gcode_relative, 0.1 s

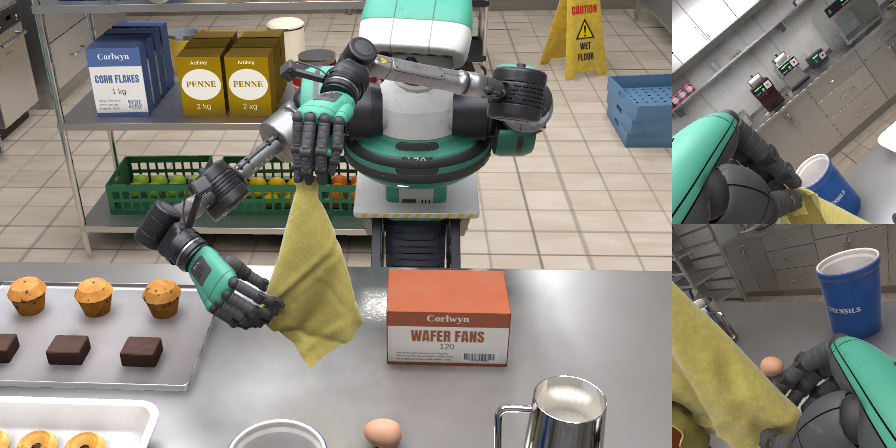R 657 -226 159, -17 81 -56, 97 23 4, 26, tips 15 25 125, 21 66 125, 4 65 125, -13 66 121, -28 66 109. L 638 -168 366, 51 -14 -85, -82 23 -53, 0, tips 14 -38 125, 20 -52 126, 4 -51 125, -12 -47 122, -28 -49 109. Camera 1702 -12 872, -87 -9 -48, -8 100 -4

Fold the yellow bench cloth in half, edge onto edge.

T1 G91 G1 X0.0 Y0.0 Z0.0 A0.0 B0.0 C0.0 S17.0
T1 M100 (thumb) 0.0 1.4 0.0
T1 M100 (index) 0.0 -1.3 0.0
T1 M100 (middle) 0.0 -1.5 0.0
T1 M100 (ring) 0.0 -1.2 0.0
T1 M100 (little) 0.0 -1.5 0.0
